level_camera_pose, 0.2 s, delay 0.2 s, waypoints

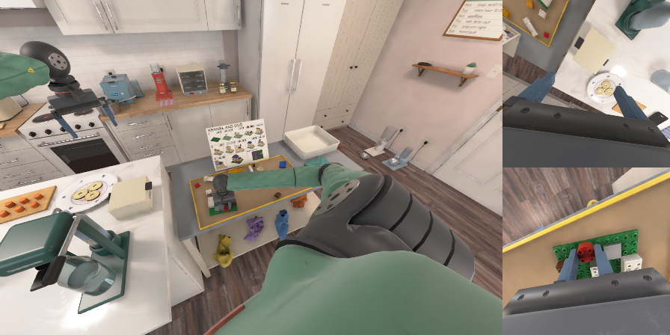R -139 811 529, 0 100 0, -97 0 -24, 30. L -561 314 535, 0 100 0, -71 0 -70, 110. Camera 848, 0 69 73, 100 0 0
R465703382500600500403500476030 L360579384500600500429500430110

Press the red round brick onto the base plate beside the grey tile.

R466706382500600500403500477000
